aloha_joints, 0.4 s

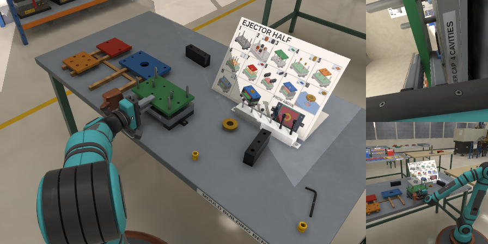R joints -74 -15 143 -111 66 42, 375 392 76, 97 26 1, 1 0 -100, 12. Base. Camera 25 -404 793, 38 62 -69, 86 -51 1
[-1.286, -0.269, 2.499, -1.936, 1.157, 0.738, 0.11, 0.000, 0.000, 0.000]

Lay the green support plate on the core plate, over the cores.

[-1.288, -0.269, 2.498, -1.933, 1.156, 0.735, 0.20, 0.000, 0.000, 0.000]
